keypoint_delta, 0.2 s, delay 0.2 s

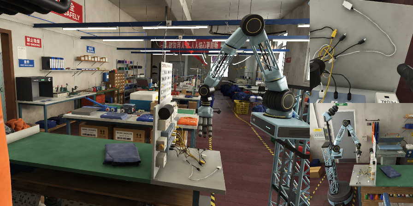R 349 410 1455, 2 100 2, -18 3 -98, 120, tips 0 -72 176, 30 125 157, 0 71 179, -30 124 158. Base. Camera 702, 0 15 99, 100 -3 0

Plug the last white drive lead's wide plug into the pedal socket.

R541457565546500494530492476t500495499i500500500m500505500r500501499 B500500500
